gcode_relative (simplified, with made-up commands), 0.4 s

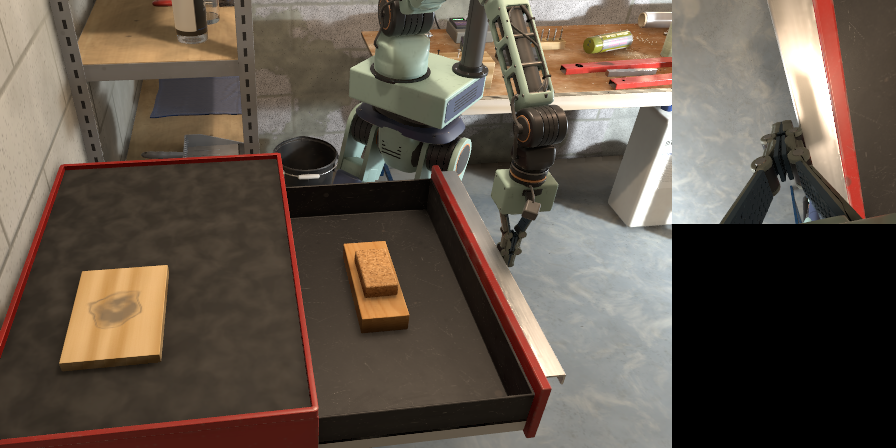R 367 468 92, 1 0 -100, 71 -70 1, 0. Camera 1336 756 882, -65 -46 -60, -60 80 3

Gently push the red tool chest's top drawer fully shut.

G91 G1 X50.6 Y-50.4 Z0.0 A0.0 B0.0 C0.0 S1.3
